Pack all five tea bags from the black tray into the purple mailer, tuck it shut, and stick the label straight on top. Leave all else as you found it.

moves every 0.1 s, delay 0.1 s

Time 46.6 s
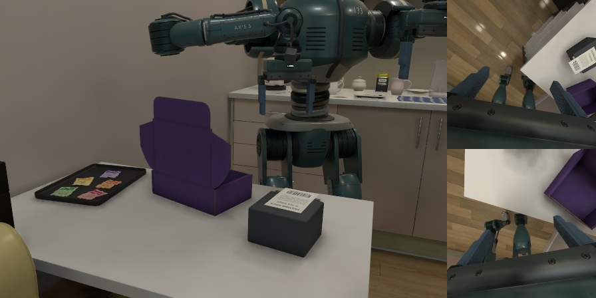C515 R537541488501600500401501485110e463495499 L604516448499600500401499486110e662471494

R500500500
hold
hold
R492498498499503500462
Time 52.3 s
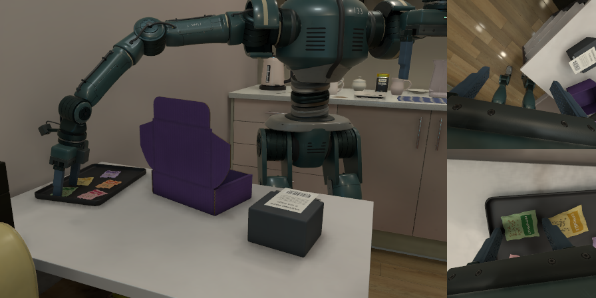C515 R396594487479598503510499600072e446494530 L604516448499600500401499486110e662471494

hold
R500500500499500500460
R500500500499500500460
R500501500500500500460
R500501500500500500490
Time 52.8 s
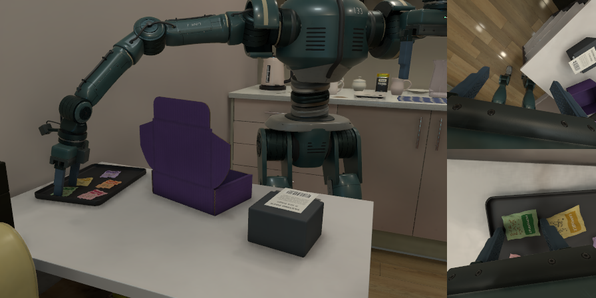C515 R396594487479598502509500600061e446494530 L604516448499600500401499486110e662471494

R500500499500500500490
R500500500500500500490
R500501500500500500490
R500501500500500500490
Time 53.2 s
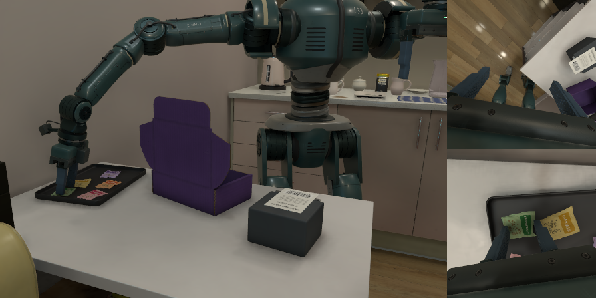C515 R396594487479598503509499600041e446494530 L604516448499600500401499486110e662471494

R500500500500500500490
R500500500500500500493
hold
hold
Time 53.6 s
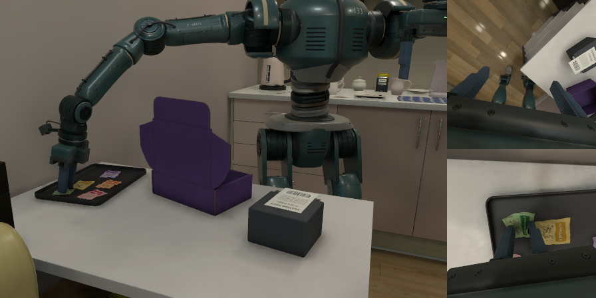C515 R396594487479598503510499600024e446494530 L604516448499600500401499486110e662471494

R500499500
R501496500
R502489500
R504481500
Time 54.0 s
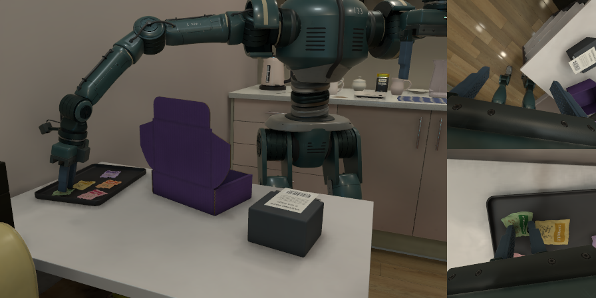C515 R396592487479598503509499600024e446493531 L604516448499600500401499486110e662471494

R506474500
R507469500
R507471500
R505479500
